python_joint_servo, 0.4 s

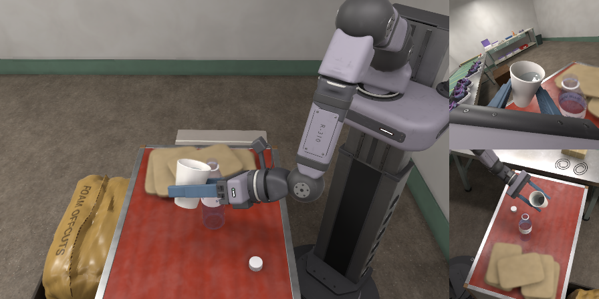R joints -10 54 106 -101 66 10, 577 -158 214, 45 -83 -32, -83 -26 -49, 59. Torso joints 869. Camera 917 325 805, -54 -55 -63, -72 70 0
arm.servo_j([-0.174, 0.944, 1.843, -1.760, 1.149, 0.179])
arm.gripper.move(0.059)
torso.move(0.869)

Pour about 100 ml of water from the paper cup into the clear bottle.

arm.servo_j([-0.174, 0.944, 1.845, -1.766, 1.153, 0.193])
arm.gripper.move(0.058)
